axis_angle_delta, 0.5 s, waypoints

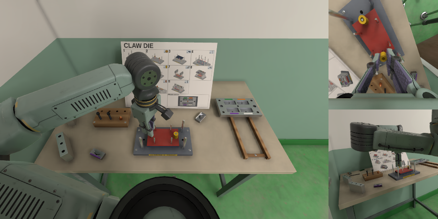R 528 54 100, 0 0 -100, -86 50 0, 16. Base. Head 0 49. Camera 234 0 544, 66 0 -76, 0 -100 0

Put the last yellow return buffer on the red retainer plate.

position: 0.0 0.1 -0.6; rotation: -0.94 -0.27 0.21 0.6; gripper: 1.2
base: -0.1 0.0 0.0
